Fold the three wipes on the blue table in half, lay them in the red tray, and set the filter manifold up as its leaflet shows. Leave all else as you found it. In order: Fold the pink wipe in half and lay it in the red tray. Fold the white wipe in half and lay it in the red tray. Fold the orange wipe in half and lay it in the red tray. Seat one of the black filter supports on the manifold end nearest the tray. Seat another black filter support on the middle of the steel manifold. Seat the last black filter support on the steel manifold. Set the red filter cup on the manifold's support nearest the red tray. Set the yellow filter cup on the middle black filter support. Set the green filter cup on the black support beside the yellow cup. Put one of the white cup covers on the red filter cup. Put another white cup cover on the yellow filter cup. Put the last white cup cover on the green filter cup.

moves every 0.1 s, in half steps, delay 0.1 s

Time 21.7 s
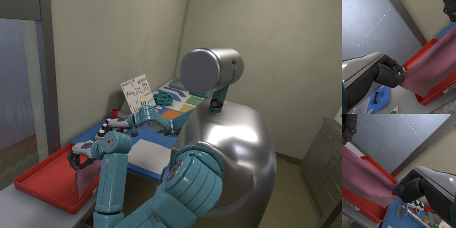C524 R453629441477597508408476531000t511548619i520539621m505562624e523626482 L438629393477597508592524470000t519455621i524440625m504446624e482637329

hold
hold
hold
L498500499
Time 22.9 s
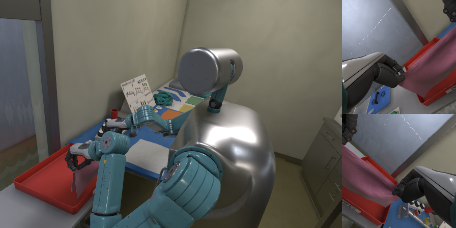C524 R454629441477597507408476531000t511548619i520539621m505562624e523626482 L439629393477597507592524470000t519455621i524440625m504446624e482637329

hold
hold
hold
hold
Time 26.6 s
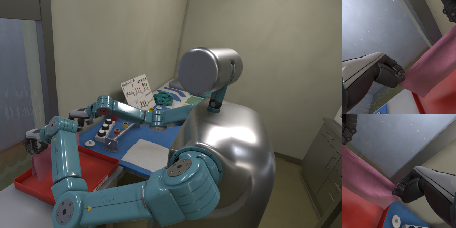C524 R406634461478597508408477531000t511548619i520539621m505562624e504613476 L390634413477597508592524469000t519455621i524440625m504446624e460614342

R470516511 L470518511
R474520509 L474520509
R481522506 L481522506
R487520505 L487520505
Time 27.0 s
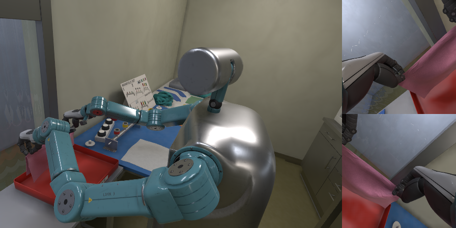C524 R400639463478597508408477531000t511548619i520539621m505562624e502612473 L383639415477597508592524469000t519455621i524440625m504446624e460612346

R493510503 L492512501
R497504500
hold
R500500500 L500500500
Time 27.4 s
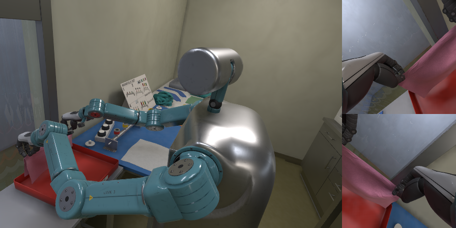C524 R398640463477597508408476531000t511548619i520539621m505562624e501612472 L382640415477597508592524469000t519455621i524440625m504446624e460612346

hold
hold
hold
hold
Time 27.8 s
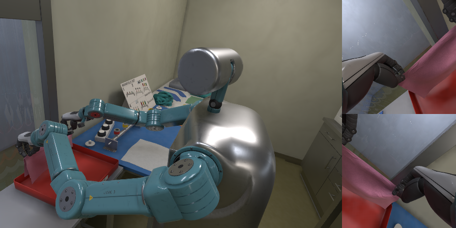C524 R398640463477597508408476531000t511548619i520539621m505562624e501612472 L382640415477597508592524469000t519455621i524440625m504446624e460612347

hold
hold
hold
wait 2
R500506500 L503504500
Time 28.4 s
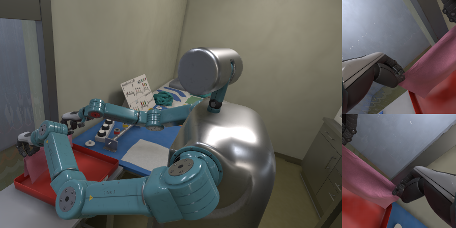C524 R399640463477597508408476531000t511548619i520539621m505562624e501612472 L382640415477597508592524469000t519455621i524440625m504446624e460612347

R503510500 L504508498
R503516500 L507512497
R503518500 L507514497
R503522500 L506518499
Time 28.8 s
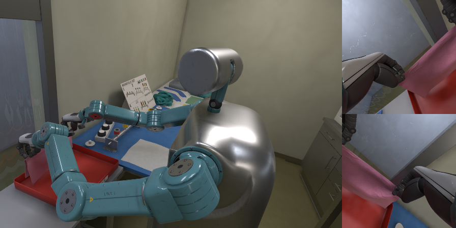C524 R399643463477597508408476531000t511548619i520539621m505562624e502613472 L384643415477597508592524469000t519455621i524440625m504446624e461614346

R501524498 L503520500
R501526498 L500522500
R500528500e504504501 L497524500
R500528500 L496524502
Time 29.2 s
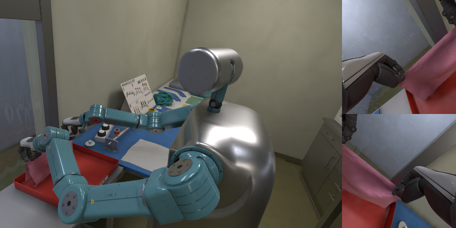C524 R399649463477597508408476531000t511548619i520539621m505562624e503615471 L383648415477597508592524469000t519455621i524440625m504446624e462615346

R500526503 L497524500
R503524500 L500522500
R504522498500500503500 L503520500
R508518496 L507516497500500503500
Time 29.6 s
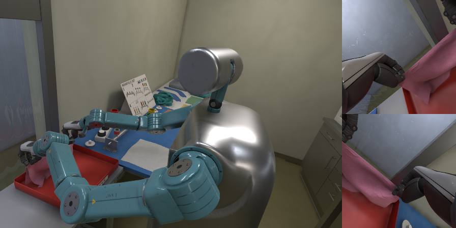C524 R400654463477597508408476531000t511548619i520539621m505562624e504616471 L383652415477597508592524469000t519455621i524440625m504446624e463616346

R512514497 L511514495
R515510496502500501500 L512510497
R512506497 L510508497
R508504499
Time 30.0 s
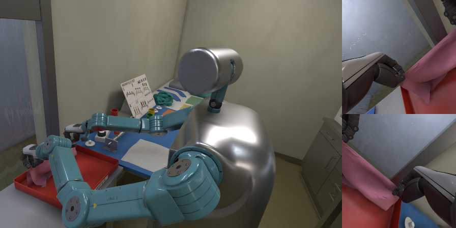C524 R402656462476597509409474531000t511548619i520539621m505562624e506619472 L386654415476597508591526469000t519455621i524440625m504446624e464619345

R503502500 L501502498
hold
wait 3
R507500497 L507500497
R513500495 L516500494
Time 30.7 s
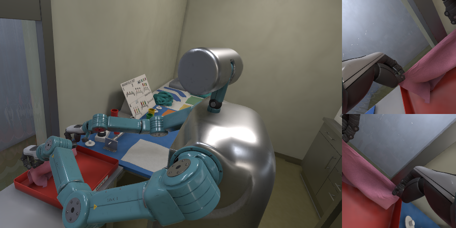C524 R403656462476597508409474531000t511548619i520539621m505562624e507620472 L386654414476597508591525469000t519455621i524440625m504446624e465619344

R519502494 L523500492e505514476
R525502493 L526498491e506514475
R529502491 L530498489
R529502491 L533498489
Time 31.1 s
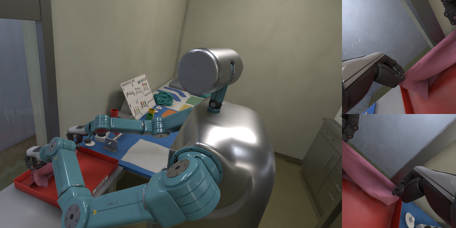C524 R407656460476597508409474531000t511548619i520539621m505562624e511622474 L391654413476597508591526469000t519455621i524440625m504446624e466623340

R531504490 L534500487
R533502489 L534500487
R533502489 L534500490
R530502489 L533498489500500500500
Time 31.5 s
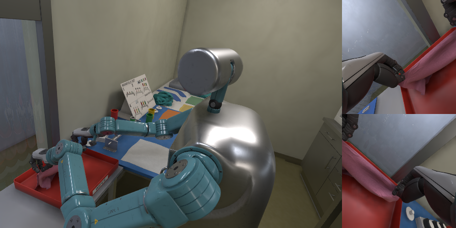C524 R414657458476597509409474531000t511548619i520539621m505562624e516625475 L398654410476597508591526469000t519455621i524440625m504446624e469626335

R527502490 L530498489
R526502491e516504512 L527498490
R522502493 L523500492
R516500494 L519500494
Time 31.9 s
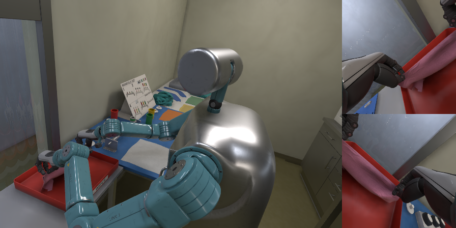C524 R419657456475597509409474531000t511548619i520539621m505562624e519627477 L404653408475597508591526469000t519455621i524440625m504446624e471629332

hold
R503500500 L503500500
L500500500
hold
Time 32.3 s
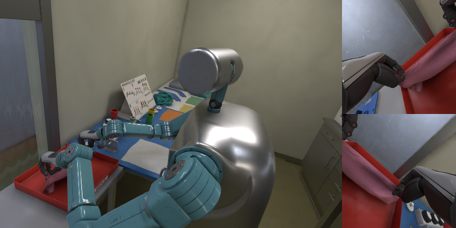C524 R421657456476597508409474531000t511548619i520539621m505562624e520627478 L406653407476597508591526469000t519455621i524440625m504446624e472630331

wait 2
R500486500 L500486500
R503472500 L503472500
R506460499 L506460499
R510456497 L510458497
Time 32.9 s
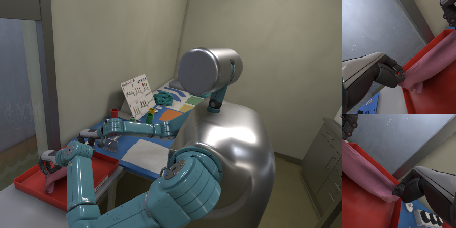C524 R421653455476597508408474531000t511548619i520539621m505562624e519626478 L406650407476597508591526469000t519455621i524440625m504446624e471629331

R512450497 L513454495
R516448494500500497500 L516452494500500497500e485486497
R520450492 L520454492
R524454490 L524458490
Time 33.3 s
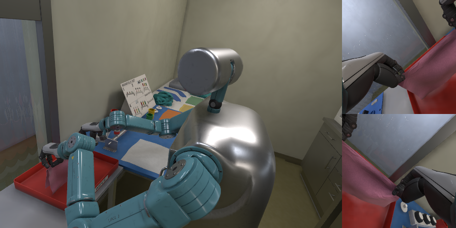C524 R424643454476597508408475531000t511548619i520539621m505562624e518624480 L409640406476597508592525469000t519455621i524440625m504446624e469626331

R530460489 L530466489498500499500
R534466490 L534472487
R544474487 L545478485
R553478481e512502511 L556482481
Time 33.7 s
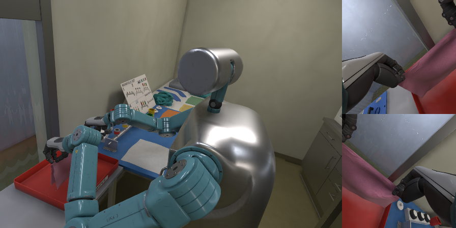C524 R431635452476597508408475531000t511548619i520538621m505562624e519624481 L416633404477597508592524468000t519455621i524440625m504446624e469627330

R562480478498500499500e516504512 L562486478
R568486477 L565490478
R568492477500500497500 L568494477
R568498477 L568498477500500497500
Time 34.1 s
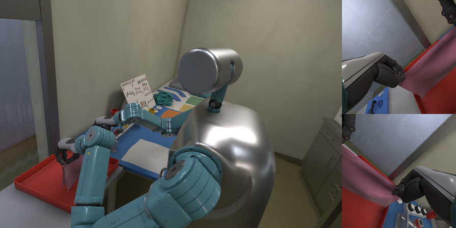C524 R444631448477597507408475531000t511548619i520538621m505562624e523626483 L429630399477597508592525469000t519455621i524440625m504446624e473630327

R568502477500500497500 L566504476498500496500
R569506476498500496500 L565506478498500496500e516512487
R562508478499500494500 L557506482498500496500
R552512483 L546508484498500496500
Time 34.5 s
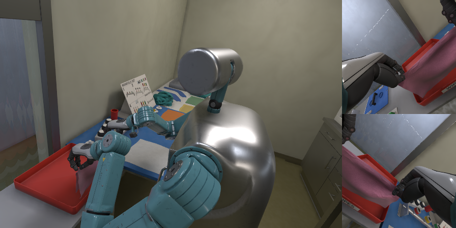C524 R459632443478597507408477531000t511548619i520538621m505562624e528629482 L443631395479597508592523468000t519455621i524440625m504446624e477633324

R534516487500502497500 L530514489498500496500
R520520492499502494500 L519522494498500496500
R511530495499500494500 L510530497498500496500
R507538497499498494500e523504509 L507538497498500496500
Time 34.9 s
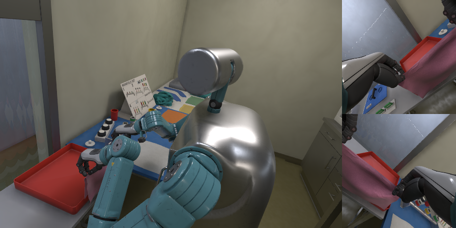C524 R466636440482598507407481532000t511548619i520538621m505562624e532631482 L449635392481598506593520468000t519455621i524440625m504446624e480635322

R506540499e525502510 L506538499498500496500
R503534500500500497500 L503534500500500497500
R500522500 L500520500
hold
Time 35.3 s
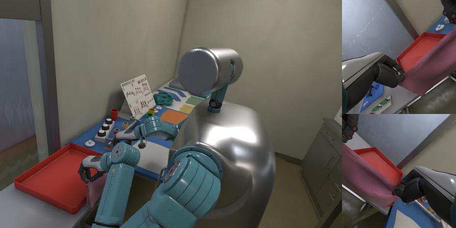C524 R466643440484598506407483531000t511548619i520538621m505562624e536632483 L450642392483598505593517468000t519455621i524440625m504446624e483637319

hold
L500500500
hold
hold
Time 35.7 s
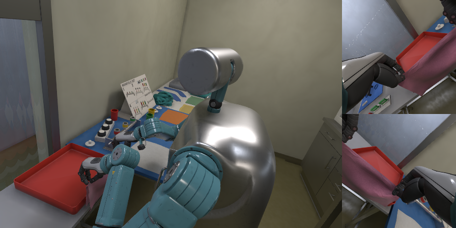C524 R466643440484598506407483532000t511548619i520538621m505562624e536632483 L450642392483598506593518468000t519455621i524440625m504446624e483637319

hold
hold
hold
hold
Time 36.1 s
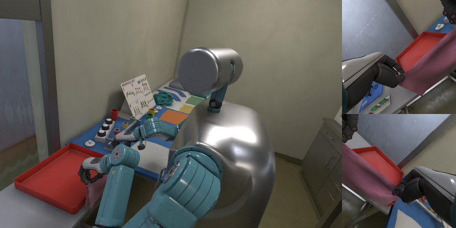C524 R466643440484598506407483532000t511548619i520538621m505562624e536632483 L450642392483598506593518468000t519455621i524440625m504446624e483637319

hold
hold
hold
hold
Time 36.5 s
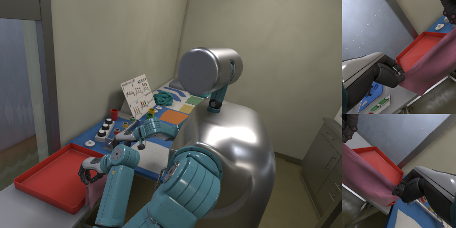C524 R466643440484598506407483532000t511548619i520538621m505562624e536632483 L450642392483598506593518468000t519455621i524440625m504446624e483637319

hold
hold
hold
R500508500 L500508500
R500516500498500499500 L500516500
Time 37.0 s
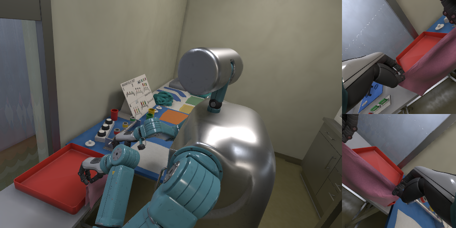C524 R466643440484598506407483532000t511548619i520538621m505562624e536632483 L450642392483598506593518468000t519455621i524440625m504446624e483637319

R500520500 L498520499500500497500
R499522502 L497522500
R499524502 L497522500
R497522500500500497500 L497522500498500499500
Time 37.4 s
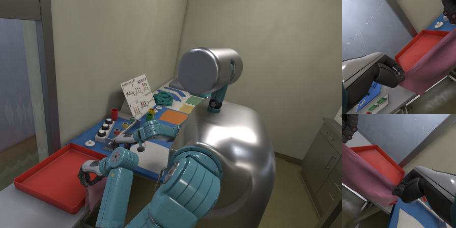C524 R466648440484599505407483532000t511548619i520538621m505562624e539633483 L450647392485599505593516468000t519455621i524440625m504446624e485638317

R493520503 L493520503
R489520505 L487520505
R483520507 L480520508501500498500
R475518507498500499500 L474518509
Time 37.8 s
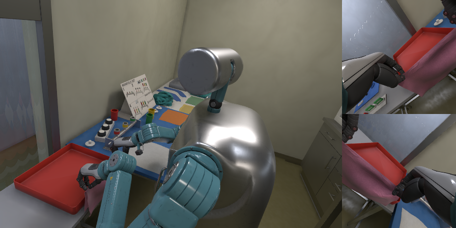C524 R464652441486599505406485532000t511548619i520538621m505562624e539633483 L448651393485599505593516468000t519455621i524440625m504446624e486638316

R469518510 L469516510
R465518512 L463516510498500499500e484492506
R464516513 L462516512e481490509
R461514514 L462516515
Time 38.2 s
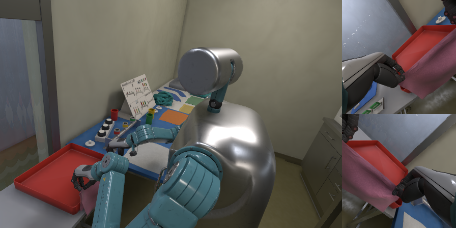C524 R458656443486599505406486532000t511548619i520538621m505562624e537633483 L441655395486599504594514468000t519455621i524440625m504446624e483637318

R464514513498500499500 L464514513501500498500
R464514513 L465514512
R461512514e478492499 L462512512
R461512514501500498500e476492500 L461512514
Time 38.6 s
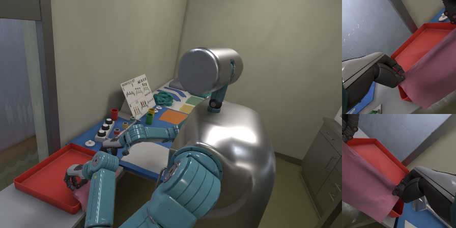C524 R450659446487599504406486532000t511548619i520538621m505562624e533632482 L433658398487599504594513468000t519455621i524440625m504446624e480635320

R461510514e476492495 L461512514500500500500
R461510514e477494494 L459512513
R459508513e477492494 L459512513
R460510515498500499500 L461512514501500498500
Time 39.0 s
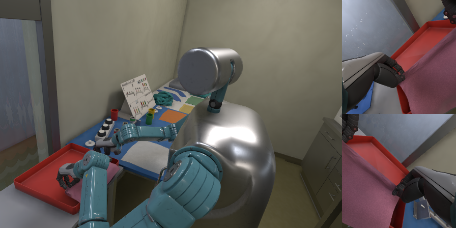C524 R442662448488599504406487532000t511548619i520538621m505562624e528630481 L425660401488599504594513468000t519455621i524440625m504446624e477634324

R460510515 L461512514
R461512514 L461514514498500499500
R459512513 L461512514
R461512514 L459512513
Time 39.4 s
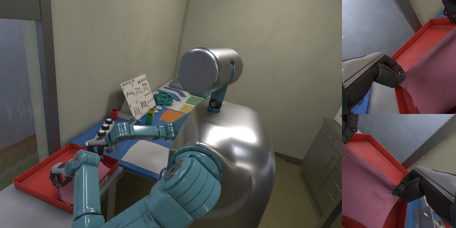C524 R432664452489599504406488532000t511548619i520538621m505562624e523629479 L416663404489599503594512468000t519455621i524440625m504446624e474631329

R461512514500500500500 L459512513
R461512514 L461512514501500498500
R461510514498500499500 L464512513
R464510513 L464512513
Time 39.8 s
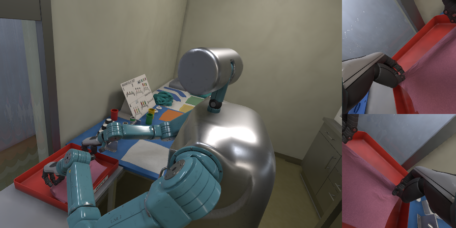C524 R424667455490599503406489532000t511548619i520538621m505562624e518627476 L407666407490599504594511468000t519455621i524440625m504446625e471629334

R464510513 L462512512
R465512512 L464510513500500500500
R465510512500500500500 L467512511
R467510511 L467512511
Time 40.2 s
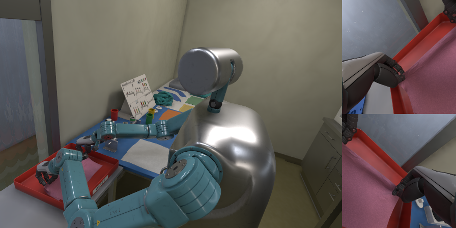C524 R417669457490599503406490532000t511548619i520538621m505562624e513624473 L401668409490599504594510468000t519455621i524440625m504446625e469625339

R467510511 L469512510498500499500
R469510510501500498500 L470510511
R470510511 L471510509
R473510510 L471510509
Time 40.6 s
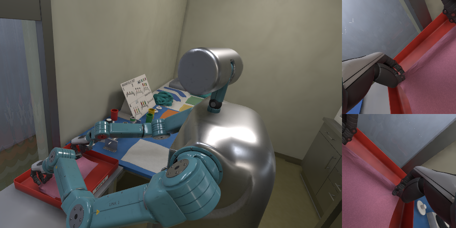C524 R410671459491600503406490532000t511548619i520538621m505562624e507621470 L394671412491600503594510468000t519455621i524440625m504446625e467621345

R474508509 L474510509
R477508508498502499500 L477510508
R478508507 L477508508501500498500
R480508508500500500500 L480508508
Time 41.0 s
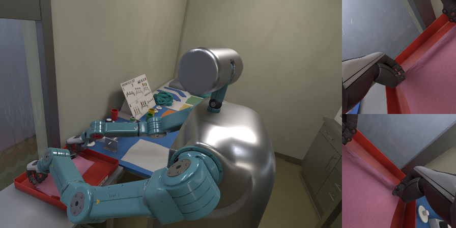C524 R405673461492600503406491533000t511548619i520538621m505562624e503618466 L389673413491600503594509468000t519455621i524440625m504446625e465617351

R483506507 L484508506
R487506505 L487506505e490474520
Le490482510
L496500499
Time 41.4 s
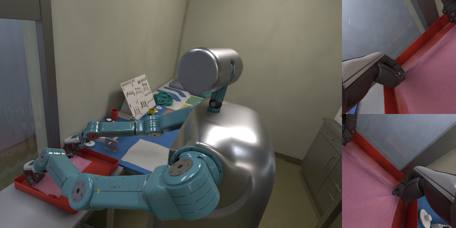C524 R402674462492600503406491532000t511548619i520538621m505562624e500615463 L385674415492600503594509468000t519455621i524440625m504446625e463612355

R500500500
hold
hold
Rt507512494i499493495m500496498 Lt500481491i496518492m500507496
Rt505497501i501508502m500502500 L500498500t498498498i497506497m500497499
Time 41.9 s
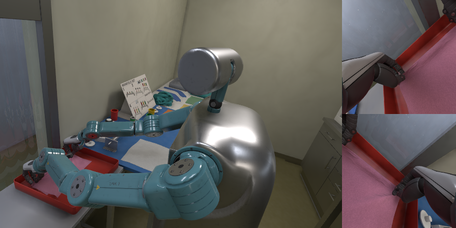C524 R401674462491600503406491532000t511548619i520538621m505562624e500615463 L385674414492600503594509468000t519455621i523440625m504446625e463612355

Rt505479505i503528506m500508501 Lt497517503i498493500m500485501
Rt504473506i501531505m500510502 Lt497524503i499488500m500482501
Rt505472506i502526504 Lt497526503i499485501m500484501
Rt502486502i499514500 Lt499514501i500492500m500493500
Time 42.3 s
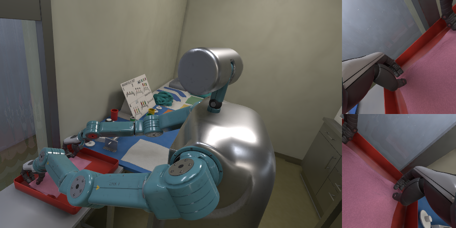C524 R401674462492600503406491532028t515526624i522567626m505572625e500615463 L385674414492600503594509468030t515475624i521430625m504429625e463612355

Lt500505500
Rt500499500
Lt500499500
hold
hold
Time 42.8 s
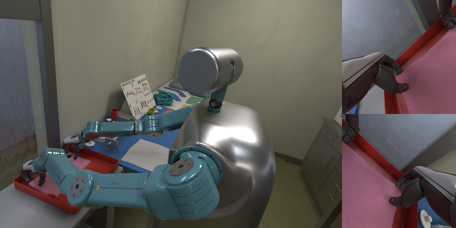C524 R401674462491600503406491532037t515521625i521573625m505573626e500615463 L385674414492600503594509468037t515479624i521427625m504427625e463612355

R500498500
L500498500
R499498502
R499498502 L500498500e495494497
L500498500e494494498
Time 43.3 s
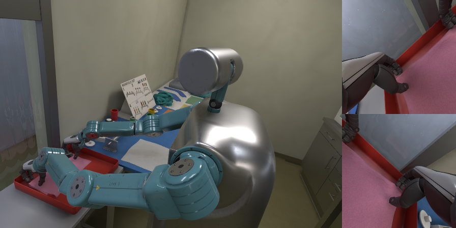C524 R401674462492600503406491532037t515521625i521573625m505573626e500615463 L385673415492600503594509468037t515479624i521427625m504427625e463611355

Le497496498
L500500500498500499500
hold
L500500500
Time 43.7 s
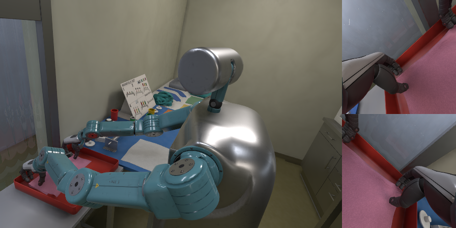C524 R401674462491600503406491532037t515521625i521573625m505573626e500615463 L385673414492600503594508468037t515479624i521427625m504427625e462610355

hold
R501496498t500498500i500502500m500502500 L500498500t500503500i500497500m500497500
R501488498t500495500i500505500m500505500 L503488500t500505500i500495500m500495500
R506478499 L504478498m500496500
R510470497 L508470496
